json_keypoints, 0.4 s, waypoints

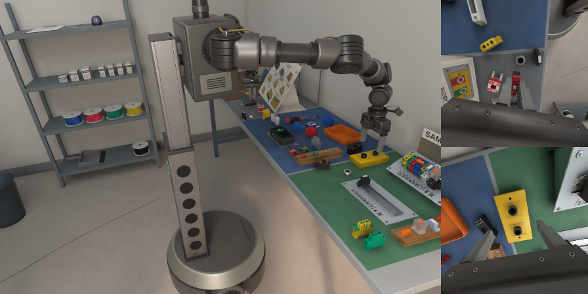R 638 -324 82, 0 0 -100, 0 -100 0, 88. L 373 343 113, 0 0 -100, -95 30 0, 13. Base. Camera -192 -1201 698, 19 86 -48, 96 -26 -8
{"right": {"points": [638.5, -323.7, 201.8, 638.4, -270.0, 81.7, 638.0, -378.0, 81.9]}, "left": {"points": [372.4, 343.0, 232.7, 357.4, 348.3, 112.6, 388.6, 338.4, 112.7]}, "base": [0.0, 0.0, 0.000]}

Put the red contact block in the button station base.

{"right": {"points": [639.2, -324.8, 201.5, 639.0, -270.9, 81.4, 638.6, -378.9, 81.5]}, "left": {"points": [382.1, 205.4, 232.8, 374.5, 212.6, 112.9, 389.1, 198.4, 112.8]}}
